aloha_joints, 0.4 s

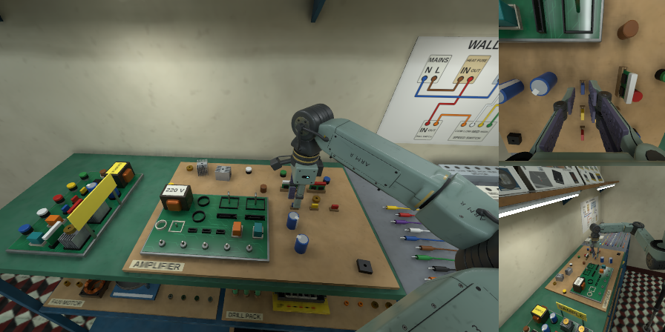R joints 70 100 -78 110 -77 97 -48, 666 -105 58, 0 0 -100, 100 0 0, 23. Torso joints 582. Base. Head 4 38. Camera 242 6 504, 79 5 -62, 7 -100 0
[1.219, 1.745, -1.365, 1.927, -1.337, 1.699, -0.834, 0.19, 0.582, 0.000, 0.000, 0.000, 0.068, 0.663]

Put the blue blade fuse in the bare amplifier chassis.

[1.217, 1.730, -1.389, 1.933, -1.360, 1.682, -0.833, 0.00, 0.582, 0.000, 0.000, 0.000, 0.068, 0.663]
